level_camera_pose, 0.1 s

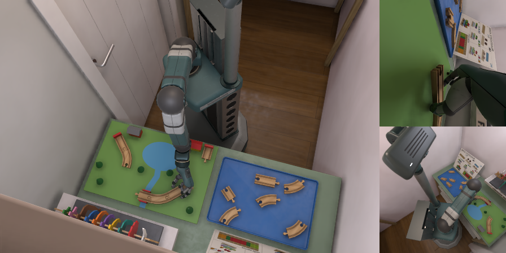R -192 1505 315, -56 70 -45, 63 0 -77, 33, tips 15 14 124, 15 78 125, 6 45 64. Base. Camera 2308, -9 92 39, 100 9 0
R452876329444570455563500423033t500500500i500500500m500500500 B500500500

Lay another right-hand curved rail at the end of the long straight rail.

R452874329444570455563500423039t500495500i500506500m500499506
